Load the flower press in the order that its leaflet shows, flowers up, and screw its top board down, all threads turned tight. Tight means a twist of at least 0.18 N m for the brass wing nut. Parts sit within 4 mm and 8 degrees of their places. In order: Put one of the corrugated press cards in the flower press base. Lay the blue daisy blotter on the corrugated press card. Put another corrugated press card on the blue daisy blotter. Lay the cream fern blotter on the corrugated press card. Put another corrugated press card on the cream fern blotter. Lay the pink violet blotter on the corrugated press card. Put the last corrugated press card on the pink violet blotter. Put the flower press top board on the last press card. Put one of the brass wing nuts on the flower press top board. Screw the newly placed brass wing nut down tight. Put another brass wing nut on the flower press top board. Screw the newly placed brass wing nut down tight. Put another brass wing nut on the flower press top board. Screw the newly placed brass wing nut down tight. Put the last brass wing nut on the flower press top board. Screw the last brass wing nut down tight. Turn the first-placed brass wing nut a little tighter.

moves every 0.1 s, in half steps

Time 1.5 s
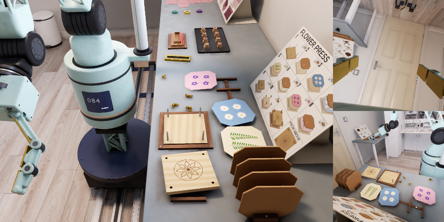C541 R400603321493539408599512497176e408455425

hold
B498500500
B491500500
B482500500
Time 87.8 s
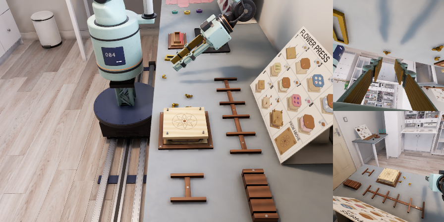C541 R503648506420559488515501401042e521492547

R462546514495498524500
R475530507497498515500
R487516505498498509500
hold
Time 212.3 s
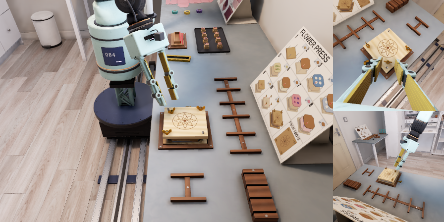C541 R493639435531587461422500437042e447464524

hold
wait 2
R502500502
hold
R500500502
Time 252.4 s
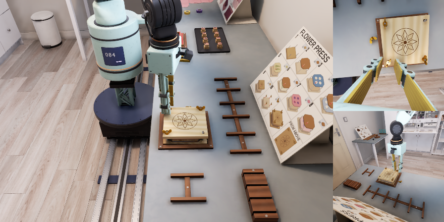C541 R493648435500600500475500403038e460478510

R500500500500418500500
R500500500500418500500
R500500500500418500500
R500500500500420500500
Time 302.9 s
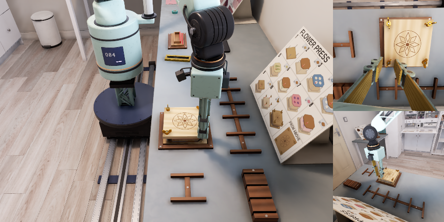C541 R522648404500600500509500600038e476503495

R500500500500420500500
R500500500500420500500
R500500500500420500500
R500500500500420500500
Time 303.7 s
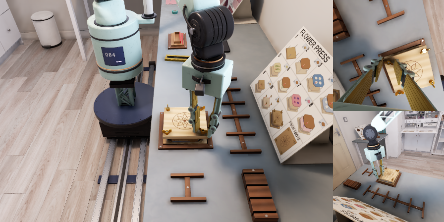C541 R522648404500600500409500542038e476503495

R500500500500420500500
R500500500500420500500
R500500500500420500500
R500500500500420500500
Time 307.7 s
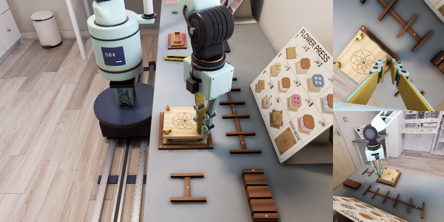C541 R522648404500600500548500412014e476503495

R500500500500580500500
R500500500500580500500
R500500500500580500500
R500500500500580500500
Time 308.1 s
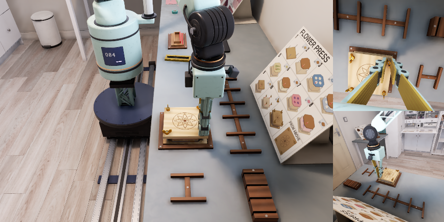C541 R522648404500600500489500401014e476503495

R500500500500580500500
R500500500500580500500
R500500500500580500500
R500500500500580500500
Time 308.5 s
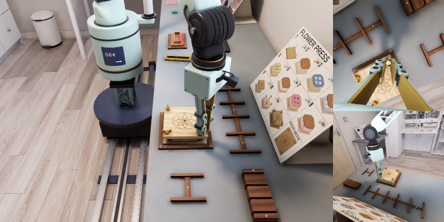C541 R522648404500600500440500420014e476503495

R500500500500580500500
R500500500500580500500
R500500500500580498500
R500500500500580498500
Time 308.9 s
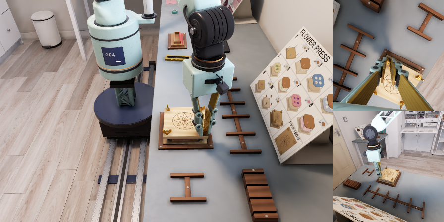C541 R522648404500600500403500477014e476503495

R500498500500580500500
R500500500502580500500
R500500500500580500500
R500500500500580500500
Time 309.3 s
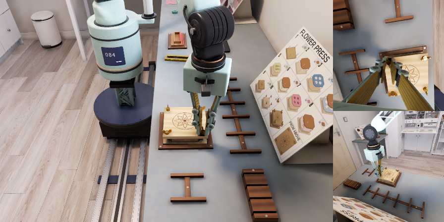C541 R522648404500600500407500537014e476503495

R500500500500580500500
R500500500500580500500
R500500500500580500500
R500500500500580500500
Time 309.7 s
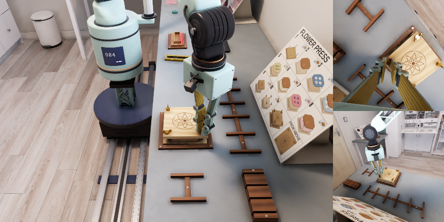C541 R522648404500600500445500584014e476504495

R500500500500580500500
R500500500500580500500
R500500500500580500500
R500500500500580500500
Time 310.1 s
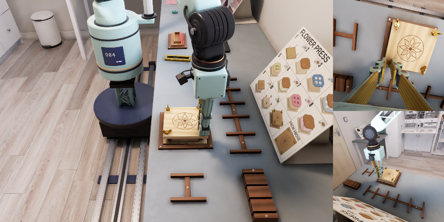C541 R522648404500600500496500600014e476504495

R500500500500580500500
R500500500500580500500
R500500500498580500500
R500500500498580500500
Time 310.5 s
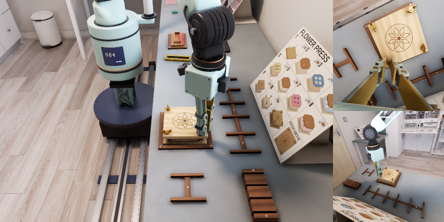C541 R522648404500600500560500580014e476504495

R500498500500570500500
R500500500500540500500
hold
R500500500500500500500
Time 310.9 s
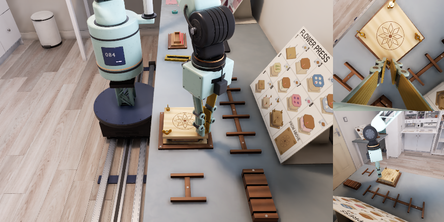C541 R522648404500600500579501562014e476503495

hold
R500500500500490500524
R500500500500458500500
R500500500500430500500
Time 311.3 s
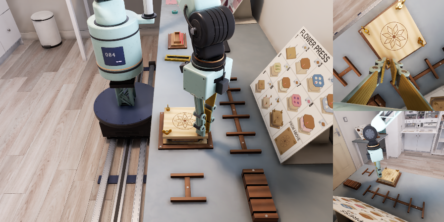C541 R522648404500600500569500572016e476503495

R500500500500418500500
R500500500500418500500
R500500500500418500500
R498500500500418500500
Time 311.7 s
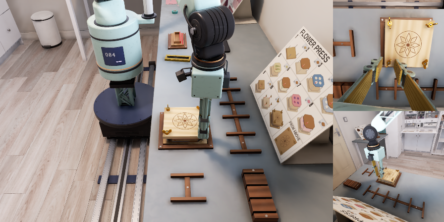C541 R522648404500600500514500599038e476503495

R498500500502418500500
R500500500502418500500
R502500500500418500500
R500498500500420500500
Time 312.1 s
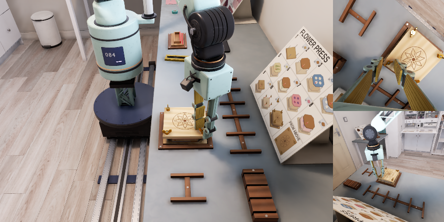C541 R522648404500600500447500585038e476503495

R500500500500420500500
R500502500500418500500
R500500502500418500500
R500498500500418500500
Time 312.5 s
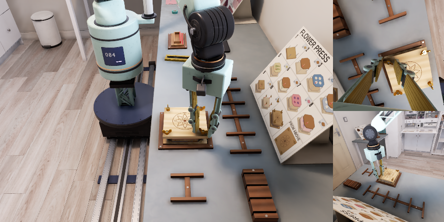C541 R522648404500600500407500537038e476503495

R500500500500418500500
R500500500500420500500
R500500500500420500500
R500500500500418500500
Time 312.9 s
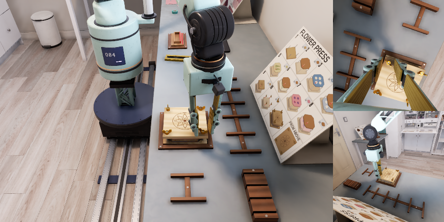C541 R522648404500600500403500476038e476503495

R500502500500418500500
R500500500500418500500
R500500500500418500500
R500500500500418500500
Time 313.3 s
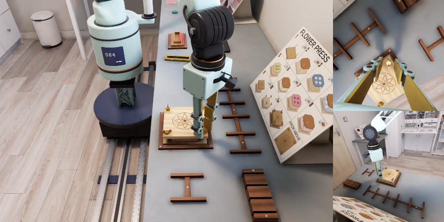C541 R522648404500600500430500429038e476503495

R500500500500420500500
R500500500500418500500
R500500500500418500500
R500500500500420500500
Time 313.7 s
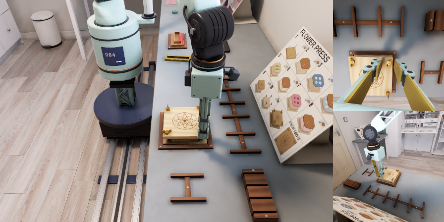C541 R522648404500600500493500400038e476503495

R500500500500420500500
R500500500500418500500
R500500500500418500500
R500500500500418500500
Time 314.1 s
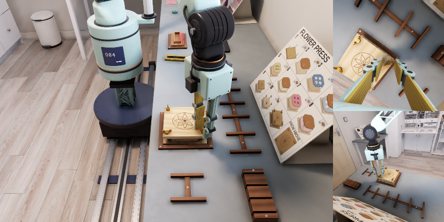C541 R522648404500600500552500415038e476503495

R500500500500420500500
R500500500500420500500
R500500500500418500500
R500500500500418500500
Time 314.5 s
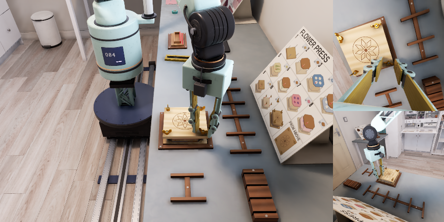C541 R522648404500600500589500454038e476504495

R500500500500418500500
R500500500500420500500
R500500500500420500500
R500500500500444500500
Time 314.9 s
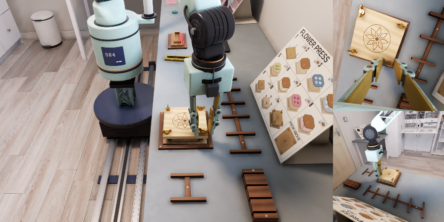C541 R522648404500600500598500520038e476503495

R500498500500476500500
hold
R500500500
R500502500500502500476
